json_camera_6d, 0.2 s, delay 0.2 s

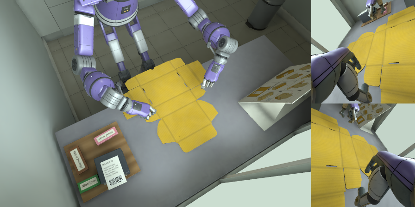R -56 52 944, 6 42 91, 99 6 -10, 26, tips 16 19 106, 16 75 107, 6 43 74, -10 40 66. L 258 -105 1026, -7 48 87, 45 -77 46, 26, tips 17 -18 107, 16 -76 108, 6 -44 74, -10 -40 66. Base. Camera 935, 3 -42 -91
{"right": {"position": [-0.056, 0.052, 0.944], "rotation": [0.095, -0.905, 0.414, 0.993, 0.059, -0.098], "gripper": 0.026, "thumb": [0.016, 0.019, 0.106], "index": [0.016, 0.075, 0.107], "middle": [0.006, 0.043, 0.074], "ring": [-0.010, 0.040, 0.066]}, "left": {"position": [0.258, -0.105, 1.026], "rotation": [-0.892, -0.424, 0.158, 0.446, -0.768, 0.460], "gripper": 0.026, "thumb": [0.017, -0.018, 0.107], "index": [0.016, -0.076, 0.108], "middle": [0.006, -0.044, 0.074], "ring": [-0.010, -0.040, 0.066]}, "base": [0.000, 0.000, 0.000]}

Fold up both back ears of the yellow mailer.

{"right": {"position": [-0.046, 0.072, 0.967], "rotation": [-0.052, -0.908, 0.416, 0.997, -0.073, -0.033], "gripper": 0.026, "thumb": [0.016, 0.019, 0.106], "index": [0.016, 0.075, 0.108], "middle": [0.006, 0.043, 0.074], "ring": [-0.010, 0.040, 0.065]}, "left": {"position": [0.259, -0.080, 1.046], "rotation": [-0.822, -0.526, 0.218, 0.564, -0.701, 0.436], "gripper": 0.027, "thumb": [0.017, -0.018, 0.106], "index": [0.016, -0.076, 0.108], "middle": [0.006, -0.044, 0.074], "ring": [-0.010, -0.040, 0.066]}, "base": [0.000, 0.000, 0.000]}
